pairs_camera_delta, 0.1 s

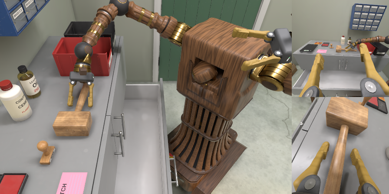R -258 24 871, -4 100 -7, -100 -4 -5, 62. L 254 -129 585, -100 5 6, -2 -87 49, 100. Camera 1429, 0 -73 -68

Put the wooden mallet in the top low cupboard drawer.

R: position x=+0 y=-1 z=+0 rotation rx=+0.0 ry=+0.1 rz=-0.1 grip=-40 | L: position x=+0 y=+0 z=+0 rotation rx=+0.0 ry=+0.0 rz=+0.1
